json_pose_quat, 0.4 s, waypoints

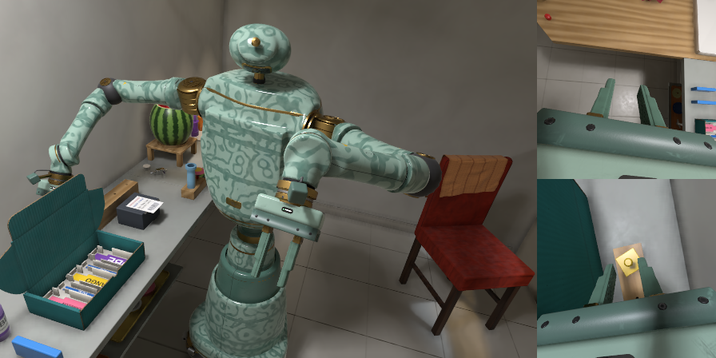R 485 -448 149, 44 11 -89, 26 -97 0, 33. L 574 356 463, 61 8 -78, 14 -99 0, 34. Base. Camera 965 533 888, -77 -39 -50, -50 86 10
{"right": {"position": [0.485, -0.448, 0.149], "rotation": [0.029, -0.963, -0.126, -0.235], "gripper": 0.033}, "left": {"position": [0.574, 0.356, 0.463], "rotation": [0.022, -0.942, -0.064, -0.328], "gripper": 0.034}, "base": [0.000, 0.000, 0.000]}

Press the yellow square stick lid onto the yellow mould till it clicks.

{"right": {"position": [0.489, -0.445, 0.134], "rotation": [0.029, -0.964, -0.125, -0.235]}, "left": {"position": [0.573, 0.355, 0.464]}}
